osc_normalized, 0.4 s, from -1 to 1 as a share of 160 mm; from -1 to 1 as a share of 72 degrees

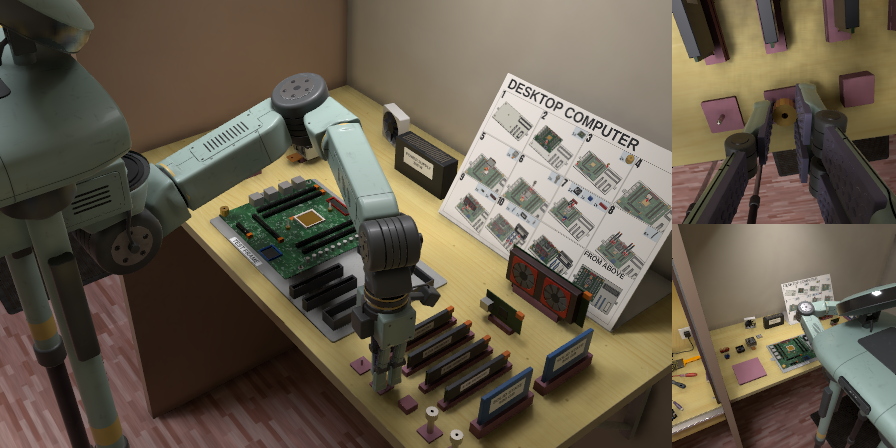R 467 -367 882, 0 0 -100, -18 -98 0, 16. Base. Camera -71 -976 1761, 48 65 -60, 80 -59 0

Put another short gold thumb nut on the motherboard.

[0.076, 0.103, 0.207, 0.000, 0.000, 0.087, 0.87, 0.000, 0.000, 0.000]
